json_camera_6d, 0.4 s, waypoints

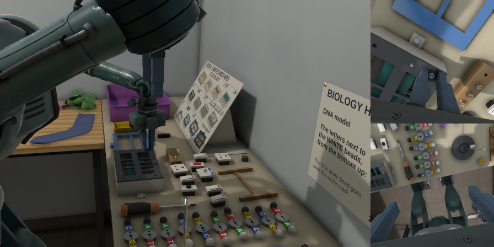R -65 -80 697, -4 93 35, 24 35 -91, 110. L -126 78 1198, -3 94 34, 86 -15 49, 15. Base. Camera 562, 4 -94 -35
{"right": {"position": [-0.065, -0.080, 0.697], "rotation": [0.971, -0.050, 0.234, 0.237, 0.351, -0.906], "gripper": 0.110}, "left": {"position": [-0.126, 0.078, 1.198], "rotation": [-0.515, -0.309, 0.800, 0.857, -0.151, 0.493], "gripper": 0.015}, "base": [0.000, 0.000, 0.000]}

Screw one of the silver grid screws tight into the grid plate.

{"right": {"position": [-0.065, -0.080, 0.698], "rotation": [0.971, -0.051, 0.234, 0.237, 0.351, -0.906], "gripper": 0.110}, "left": {"position": [-0.127, 0.078, 1.197], "rotation": [-0.514, -0.309, 0.800, 0.857, -0.152, 0.492], "gripper": 0.000}, "base": [0.000, 0.000, 0.000]}
